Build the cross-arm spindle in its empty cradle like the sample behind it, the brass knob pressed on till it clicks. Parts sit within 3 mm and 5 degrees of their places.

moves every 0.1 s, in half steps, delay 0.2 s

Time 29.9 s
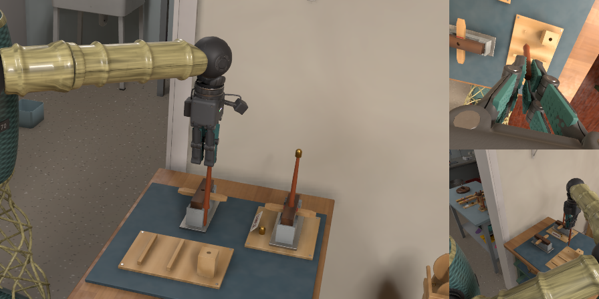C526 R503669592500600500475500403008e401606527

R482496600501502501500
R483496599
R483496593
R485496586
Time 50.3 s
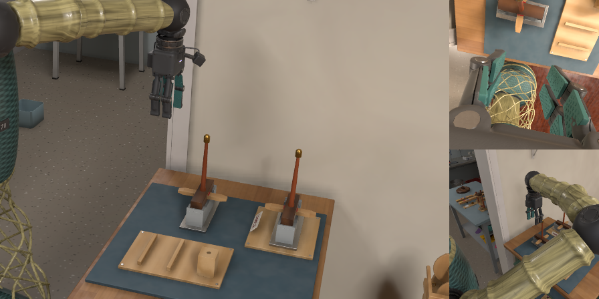C526 R479659634500600500469500405059e403590542

hold
hold
hold
hold
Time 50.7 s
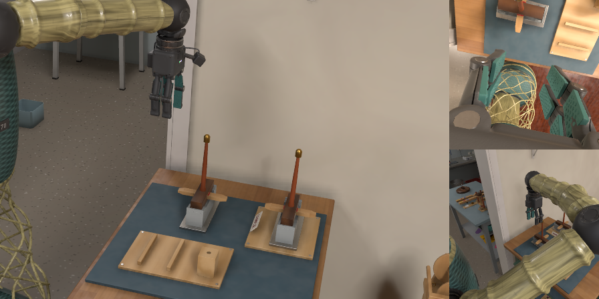C526 R479659634500600500469500405059e403590542

hold
hold
hold
hold
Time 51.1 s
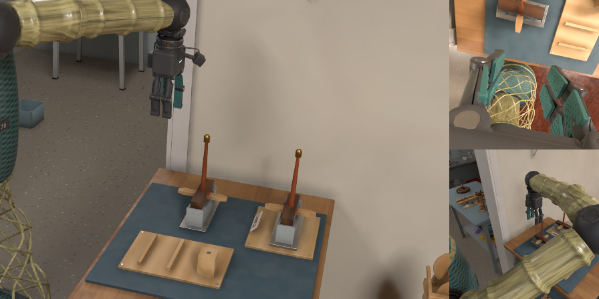C526 R479659634500600500469500405059e403590542

done
